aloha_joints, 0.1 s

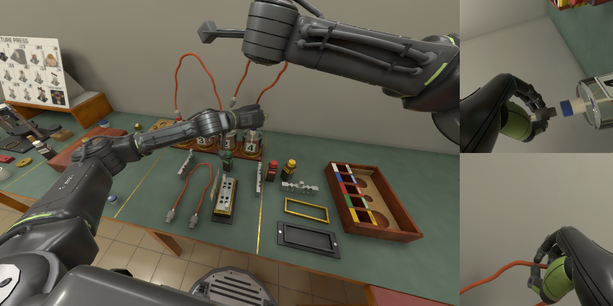R joints 114 11 -84 93 33 -87 81, 587 37 411, 71 -1 -71, 71 -1 71, 0, tips 18 37 107, 19 54 108, 7 45 63, -10 43 56, -22 42 51. L joints 72 38 -73 104 30 -29 -21, 620 35 190, 93 -7 -37, 0 98 -17, 16, tips 15 -29 124, 24 -59 125, 6 -61 126, -10 -43 56, -22 -42 51. Torso joints 319. Base. Head 13 45. Camera 103 19 510, 69 15 -71, 22 -98 0
[1.249, 0.665, -1.269, 1.807, 0.515, -0.499, -0.363, 0.17, 0.015, -0.029, 0.124, 0.024, -0.059, 0.125, 0.006, -0.061, 0.126, -0.010, -0.043, 0.056, -0.022, -0.042, 0.051, 1.985, 0.197, -1.470, 1.622, 0.570, -1.515, 1.416, 0.00, 0.018, 0.037, 0.107, 0.019, 0.054, 0.108, 0.007, 0.045, 0.063, -0.010, 0.043, 0.056, -0.022, 0.042, 0.051, 0.319, 0.000, 0.000, 0.000, 0.219, 0.785]

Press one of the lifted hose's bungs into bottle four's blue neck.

[1.249, 0.666, -1.269, 1.808, 0.515, -0.501, -0.363, 0.01, 0.016, -0.048, 0.118, 0.022, -0.049, 0.122, 0.006, -0.050, 0.121, -0.011, -0.042, 0.056, -0.021, -0.041, 0.051, 1.976, 0.194, -1.474, 1.618, 0.561, -1.510, 1.421, 0.00, 0.019, 0.044, 0.103, 0.020, 0.048, 0.105, 0.007, 0.045, 0.062, -0.010, 0.044, 0.056, -0.022, 0.042, 0.052, 0.319, 0.000, 0.000, 0.000, 0.216, 0.785]
